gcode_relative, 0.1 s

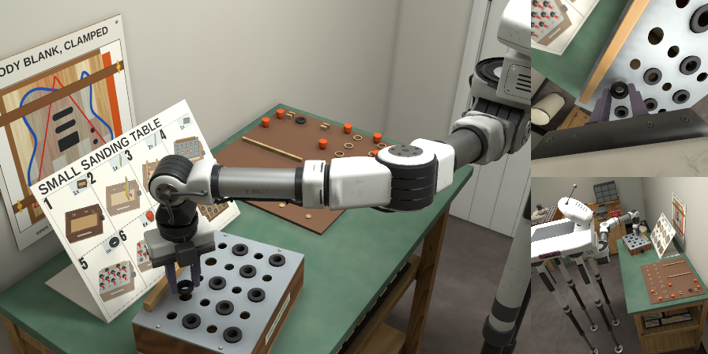R 597 544 978, 0 -1 -100, -52 -85 0, 30. Base. Camera 19 1117 1758, 47 -68 -57, -82 -57 0

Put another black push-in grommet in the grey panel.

G91 G1 X0.0 Y0.6 Z-1.6 A0.0 B0.0 C0.0 S0.0
